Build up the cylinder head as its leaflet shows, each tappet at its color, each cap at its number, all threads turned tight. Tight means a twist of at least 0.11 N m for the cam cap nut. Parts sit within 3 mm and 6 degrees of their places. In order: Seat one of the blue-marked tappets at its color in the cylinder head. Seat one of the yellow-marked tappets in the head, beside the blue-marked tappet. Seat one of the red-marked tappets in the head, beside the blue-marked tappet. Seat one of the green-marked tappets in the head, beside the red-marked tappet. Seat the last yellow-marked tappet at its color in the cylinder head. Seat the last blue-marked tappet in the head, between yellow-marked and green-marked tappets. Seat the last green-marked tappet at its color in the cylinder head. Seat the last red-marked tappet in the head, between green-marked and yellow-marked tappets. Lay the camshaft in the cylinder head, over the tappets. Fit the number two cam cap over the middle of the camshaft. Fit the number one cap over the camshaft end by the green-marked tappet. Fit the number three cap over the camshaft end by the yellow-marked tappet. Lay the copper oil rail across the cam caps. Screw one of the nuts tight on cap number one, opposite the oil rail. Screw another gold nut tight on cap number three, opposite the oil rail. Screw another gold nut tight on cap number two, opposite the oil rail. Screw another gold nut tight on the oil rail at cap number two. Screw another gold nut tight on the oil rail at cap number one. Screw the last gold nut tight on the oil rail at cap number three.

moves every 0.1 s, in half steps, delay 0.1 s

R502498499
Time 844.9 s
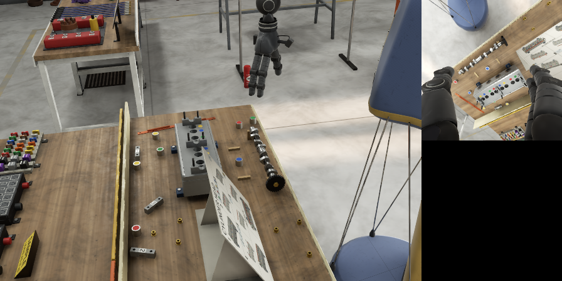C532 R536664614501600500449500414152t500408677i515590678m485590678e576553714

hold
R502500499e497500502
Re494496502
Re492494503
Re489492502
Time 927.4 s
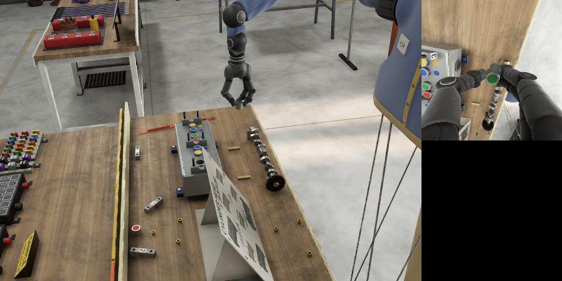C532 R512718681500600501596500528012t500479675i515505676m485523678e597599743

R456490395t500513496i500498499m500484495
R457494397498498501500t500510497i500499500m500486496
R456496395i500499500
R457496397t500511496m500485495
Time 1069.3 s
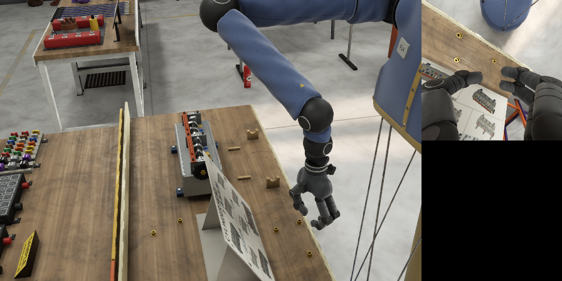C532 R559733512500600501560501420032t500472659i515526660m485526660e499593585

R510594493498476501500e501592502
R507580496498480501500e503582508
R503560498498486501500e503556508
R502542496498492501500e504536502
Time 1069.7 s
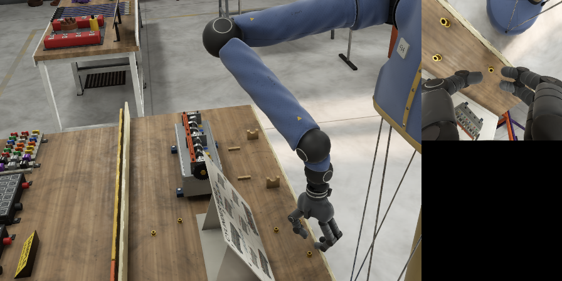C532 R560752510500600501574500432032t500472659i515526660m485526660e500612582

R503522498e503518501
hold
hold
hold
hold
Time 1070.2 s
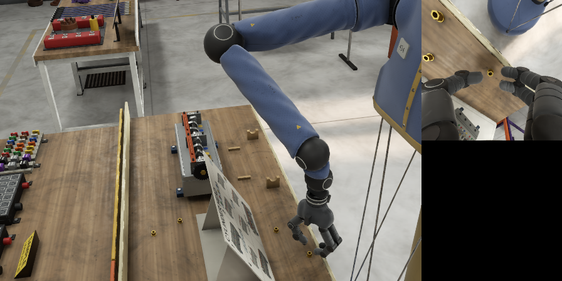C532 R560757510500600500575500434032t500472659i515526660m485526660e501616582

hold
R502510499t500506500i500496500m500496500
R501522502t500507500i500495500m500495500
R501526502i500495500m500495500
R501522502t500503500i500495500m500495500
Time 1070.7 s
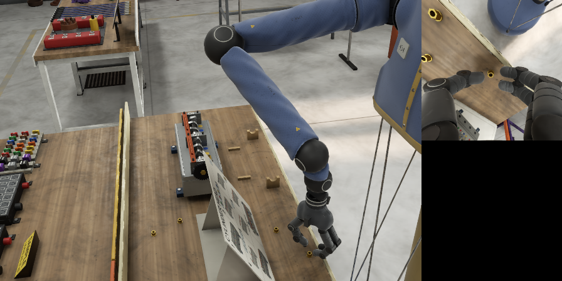C532 R560759510500600500575500434025t500476659i515523660m485523660e501618582

R502516499t500502500i500495500m500495500
R502510499t500502500i500495500m500495500
R502506499t500503500i500495500m500495500
R502504499t500504500i500495500m500495500
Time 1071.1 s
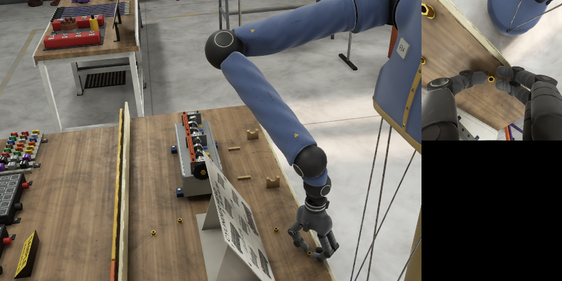C532 R560763510500600500575500434015t500479659i515518660m485517660e501622582

Rt500504499i500495500m500495500
Rt500504499i500495500m500495500
Rt500504500i500495500m500495500
Rt500499500i500495500m500500499
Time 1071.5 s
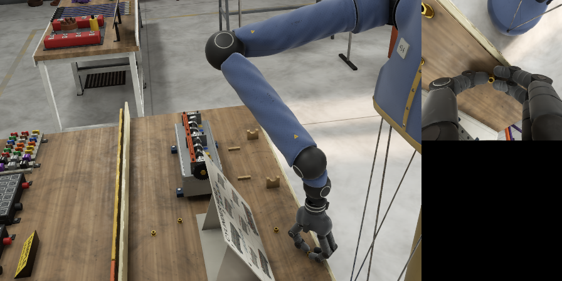C532 R560764511500600500575500434006t500483659i515512660m485512661e501622583

Rt500502498i500499499m500497498
Rt500504497i500499498m500496497
Rt500506496i500498497m500495497
hold
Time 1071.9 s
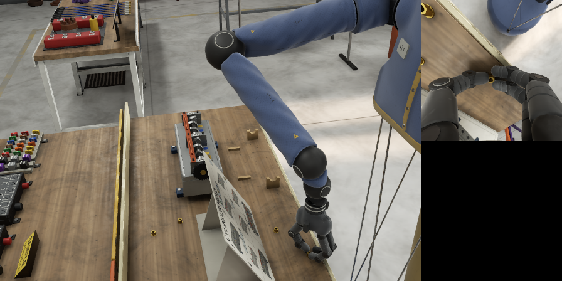C532 R560764511500600500575500434004t500484659i515508659m485512660e501622583

Rt500507497i500498499m500493497
Rt500506497
hold
hold
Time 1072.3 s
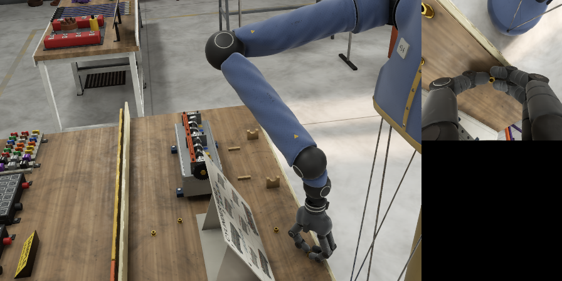C532 R560764511500600500575500434002t500485659i515506657m485513661e501622583

R503500501
hold
hold
hold
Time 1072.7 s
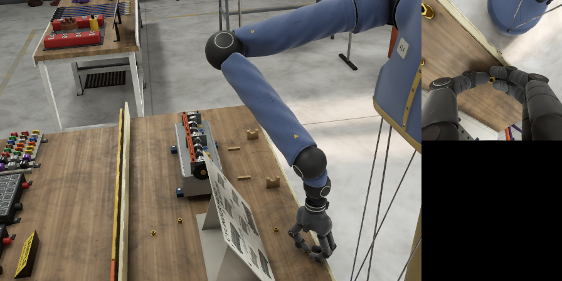C532 R560764511500600500575500434002t500485659i515506657m485513661e501622583

R502476499
R502450499500496500500e496460501
R499424506500488500500e491434508
R494406513502480499500t500506497i500499500m500491496e490420518
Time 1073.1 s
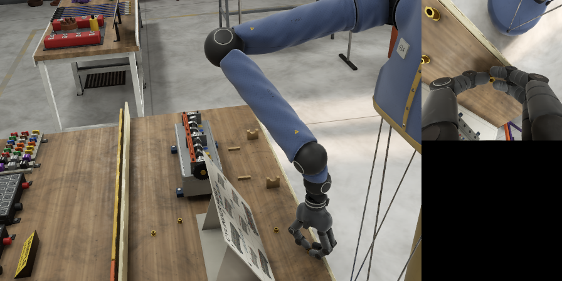C532 R560759511500600500576500435002t500485659i515506657m485513661e501618583

R486400526502476499500e487410539
R479404540502474499500
R473414554500470500500
R466424565500468500500
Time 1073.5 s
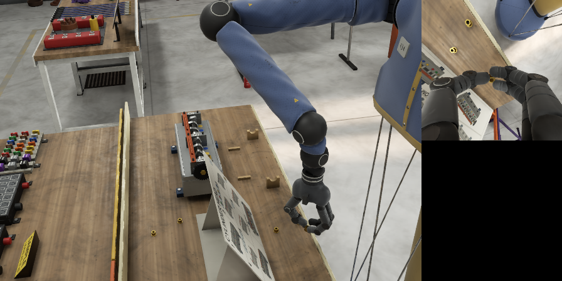C532 R557739517500600500586500448002t500485659i515505657m485513661e498599590

R460434574502466499500e501430597
R457444581503464501500e504430605
R456454583503462501500
R453460586502460499500
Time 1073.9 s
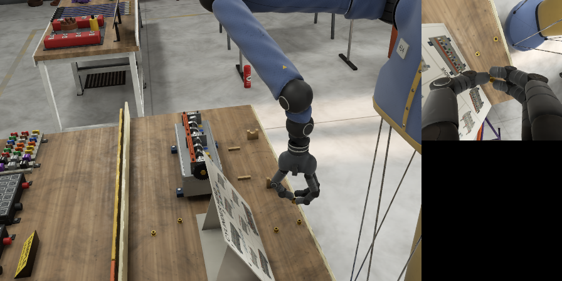C532 R548724533500600499596500472001t500485659i515505657m485513661e498584611

R453470588502460499500
R452474591503458501500e526466624
R452480591503456501500e532468618
R453482588502456499500e537474615
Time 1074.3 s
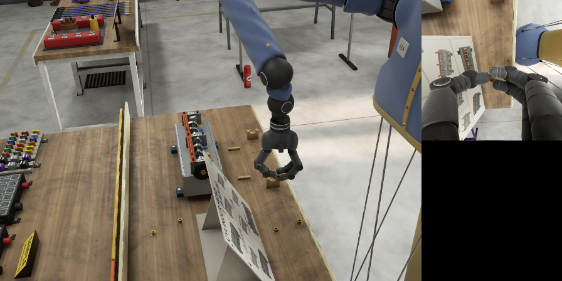C532 R537718553500600499600500503001t500485659i515505657m485513661e502575637

R452486591503456501500e540480617
R450490592501454502500e546486614
R450492592501454502500e549490609
R451494594503454501500e551494603
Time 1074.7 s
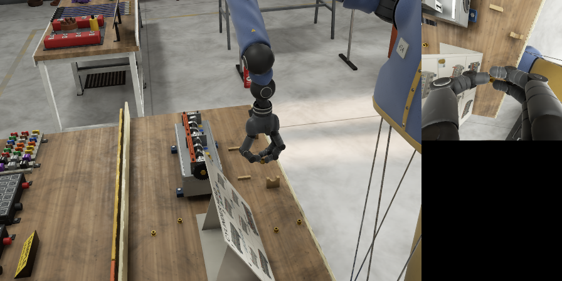C532 R526715573500600499593500536001t500485659i515505657m485513661e511570662

R451496594503452501500e553498596
R450496592502452499500e556504597
R451496589500454500500e562536605
R450498592501454502500e567568609
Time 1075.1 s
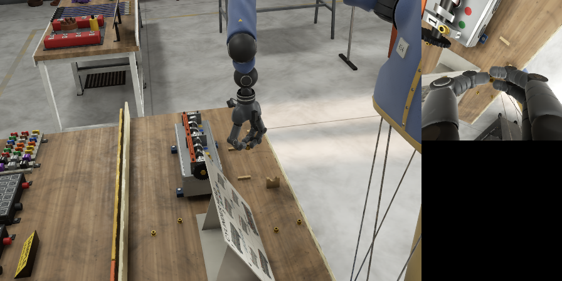C532 R515714593500600500575500566001t500485659i515505657m485513661e523569683

R451500594503454501500e567578602
R451498594503456501500e564552583
R450496592501456502500e557520561
R451496589501458502500e551508553
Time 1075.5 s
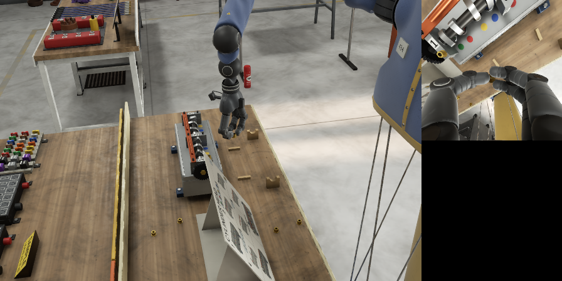C532 R503715614501600499549500587001t500485659i515505657m485513661e537582705

R452496591501458502500
R450498592501460502500e549526547
R451500594503462501500e543530541
R451500594503464501500e534516530
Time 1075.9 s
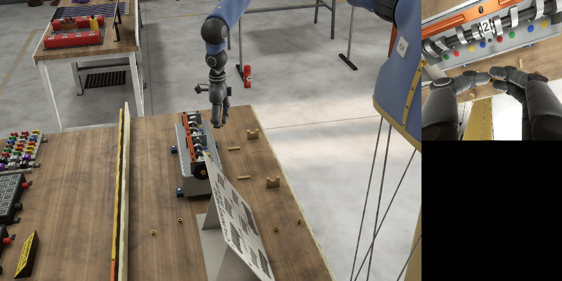C532 R492715634500600499519501598001t500485659i515505657m485513661e548584716

R450498592501466502500e530502524
R452498591501468502500
R452498591501470502500
R451500589501472502500
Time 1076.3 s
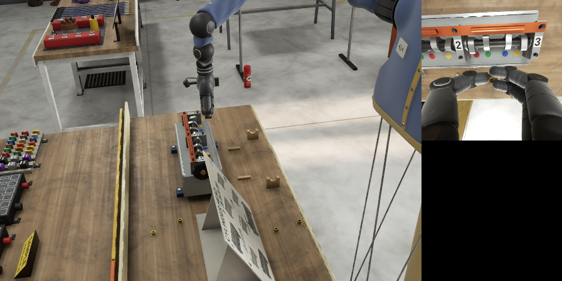C532 R481715655501600499493501600001t500485659i515505657m485513661e555586721

R457502581503476501500
R464504569504482502500e496502498
R476512547501490502500e496500498
R488518522501494502500
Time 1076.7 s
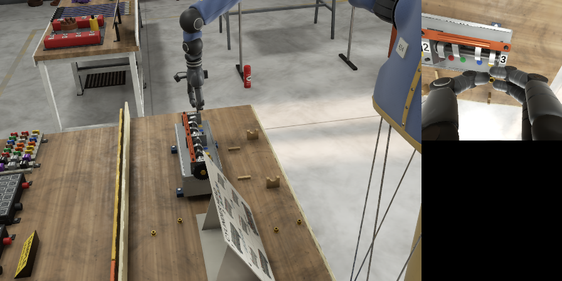C532 R471716673500600500476500597001t500485659i515505657m485513661e557587723

R495512508t500505497m500490494
hold
hold
hold
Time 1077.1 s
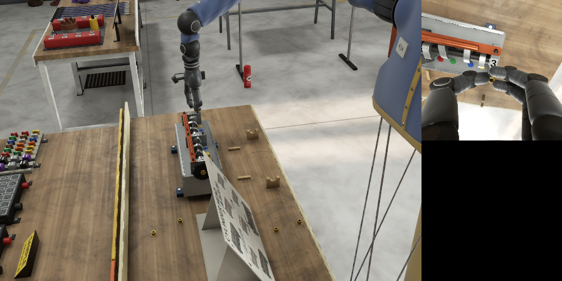C532 R468719677500600500473500596002t500485659i515505657m485513661e557587722

hold
hold
R503496498
R502494496
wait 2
